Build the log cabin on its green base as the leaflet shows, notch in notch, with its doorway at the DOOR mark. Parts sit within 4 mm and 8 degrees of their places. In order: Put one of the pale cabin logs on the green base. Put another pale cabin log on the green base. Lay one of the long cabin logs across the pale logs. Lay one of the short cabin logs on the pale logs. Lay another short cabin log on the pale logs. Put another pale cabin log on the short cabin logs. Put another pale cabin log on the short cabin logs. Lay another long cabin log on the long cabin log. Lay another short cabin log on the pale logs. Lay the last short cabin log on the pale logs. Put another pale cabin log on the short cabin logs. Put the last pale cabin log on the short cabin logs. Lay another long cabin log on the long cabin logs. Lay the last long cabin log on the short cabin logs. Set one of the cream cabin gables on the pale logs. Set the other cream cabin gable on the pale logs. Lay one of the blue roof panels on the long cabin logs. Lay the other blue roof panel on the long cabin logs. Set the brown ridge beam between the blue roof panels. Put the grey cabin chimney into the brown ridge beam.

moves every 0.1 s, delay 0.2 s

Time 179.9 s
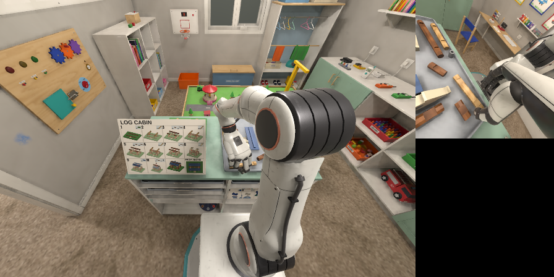C548 R539653350499600501551501414063t521524676i533609678m509609678r486557594l469556585e533532290 E500548

R501499496500483500500
R501499500499483500500
R500500504499483499500
R500500506500482499500
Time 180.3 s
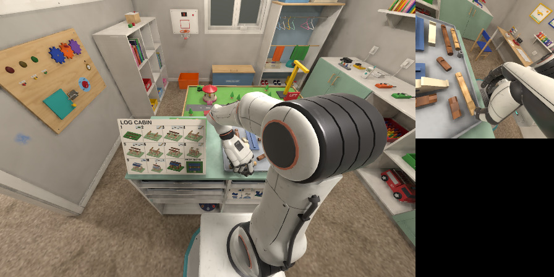C548 R539653346499600500573501432063t521524676i533609678m509609678r486557594l469556585e533530282 E500548

R500499509500483500500
R501499511500483500500
R501500513501482500500
R500500515501483500500
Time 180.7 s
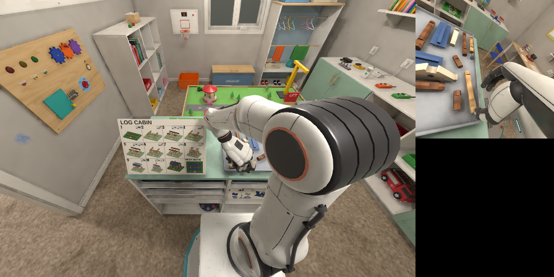C548 R539653349500600499588500453063t521524676i533609678m509609678r486557594l469556585e533530280 E500548

R500499516500483500500
R501499518500482500500
R501499518501483500500
R501500518501484500500
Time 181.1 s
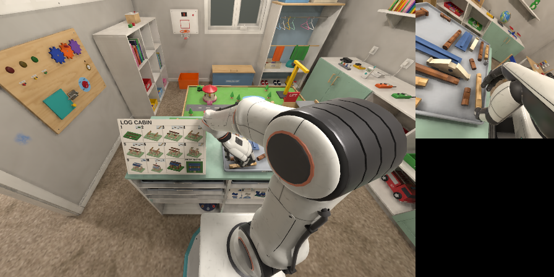C548 R539653355500600499597500476063t521524676i533609678m509609678r486557594l469556585e533529278 E500548

R500500515501486500500
R500499510501490500500
R501499505501495500500
hold
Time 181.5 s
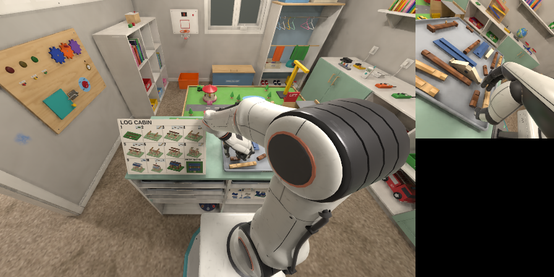C548 R539653363500600499600500501063t521524676i533609678m509609678r486557594l469556585e533529278 E500548

hold
hold
R502510499
R504520499501501500500
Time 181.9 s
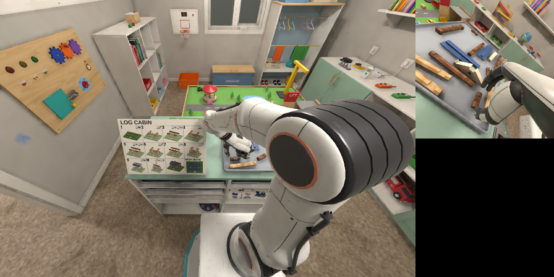C548 R539653365500600499600500508063t521524676i533609678m509609678r486557594l469556585e534529277 E500548

R503522499
R502519499
R501511499
R501503499500500501500
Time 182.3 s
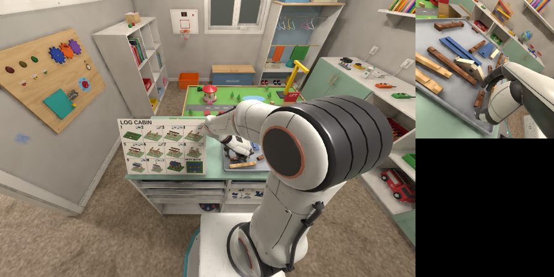C548 R540660365500600500600500507063t521524676i533609678m509609678r486557594l469556585e532530281 E500548

hold
hold
R500499500t500504500i500497500m500497500
Rt500506500i500495500m500495500
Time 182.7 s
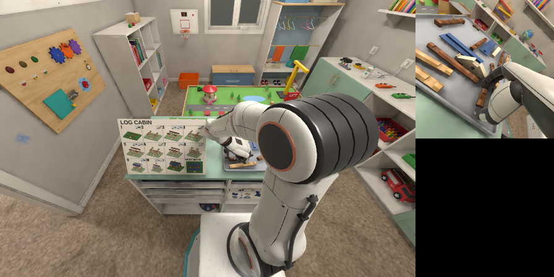C548 R540663365500600500600500507063t521524676i533609678m509609678r486557594l469556585e532530283 E500548

hold
Rt500504500i500495500m500495500
Rt500499500i501500500m500495500
Rt500501500i500499500m501500500r500500499
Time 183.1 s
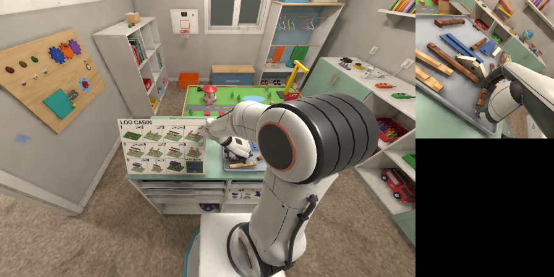C548 R540663365500600500600500507055t521529676i533605678m509605678r486557594l469556585e532530283 E500548

Rt501506499i500498499m500500499r500500497l501500498
Rt501511498i499496499m500498498r500500496l501501496
Rm500496499r500500496
Ri500495499m500495499r500500496l501501496
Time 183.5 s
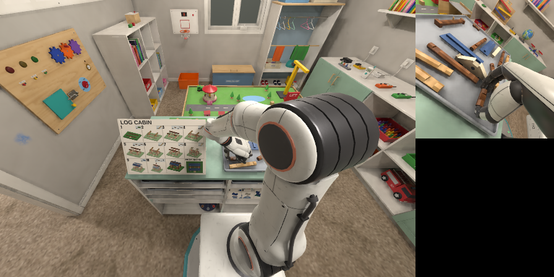C548 R540663365500600500600500507054t521529676i534603678m509604678r486557593l470556584e532530283 E500548

Rr500500496l501501497
Rt500508499r500501496l501501497
R501498500r500501496l500501497
R501489500
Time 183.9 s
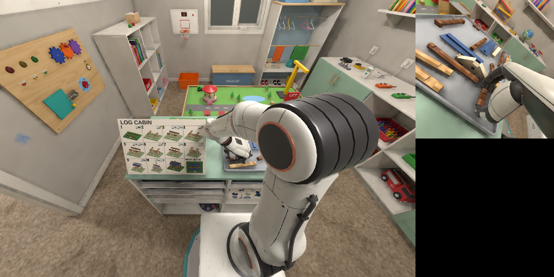C548 R540663365500600500600500507052t521530676i534603678m509604677r486557588l470557580e532530283 E500548

R500478500t501509499i499496500m500496499r500501496l500501497
R500472506
R500473515500501500500r499501497l500501497
R498480528
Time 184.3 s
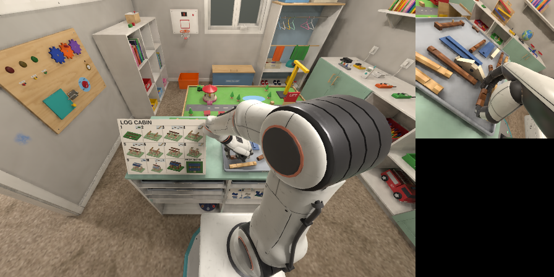C548 R540658365499600500600501507052t521530676i534603678m509603677r486558583l470559576e533530280 E500548

R497489539500501500500r499502498
R497496546500502500500
R496499548
R492499549501501500500
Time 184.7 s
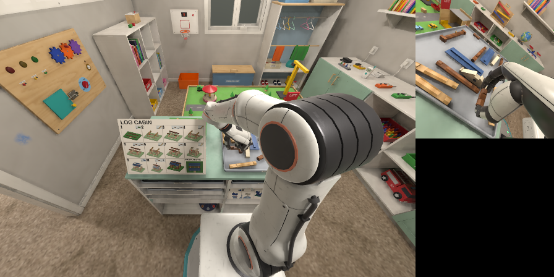C548 R540649374499600500600501506052t521530676i534603678m509603677r486559580l469560573e532531285 E500548

R486499545501502500500
R476499541
R468499535501501500500
R461498527501502500500
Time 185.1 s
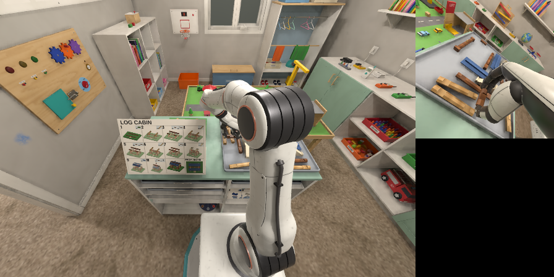C548 R537649395499600499600501503052t521530676i534603678m509603677r486560580l469560573e527538303 E500548

R455498519
R453499511502501500500
R452499507
R451498504501501501500
